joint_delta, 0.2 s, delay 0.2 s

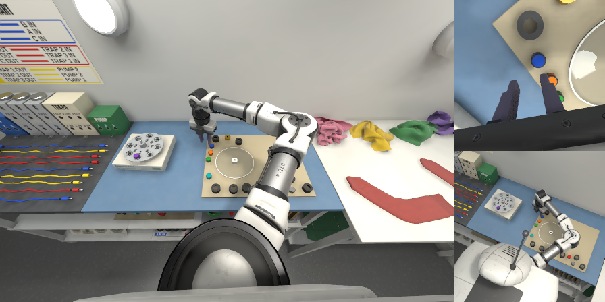R joints 39 94 -95 96 -86 85 -100, 767 84 66, 0 0 -100, -39 -92 0, 31. Torso joints 633. Base. Head -2 50. Camera 247 -3 601, 64 -2 -76, -3 -100 0

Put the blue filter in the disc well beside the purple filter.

R523488485490486487468500 E500500
